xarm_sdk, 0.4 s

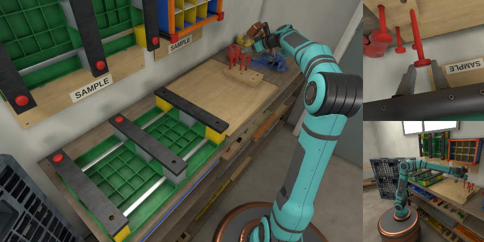R 709 -527 208, 81 9 -58, -11 99 0, 30. Camera 88 510 788, 53 -48 -70, -67 -74 1
arm.set_servo_cartesian([708.6, -526.5, 207.5, 179.6, 54.2, -174.3])
arm.set_gripper_position(235)

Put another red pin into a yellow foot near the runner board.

arm.set_servo_cartesian([728.3, -409.3, 240.1, 179.7, 54.4, -174.1])
arm.set_gripper_position(165)
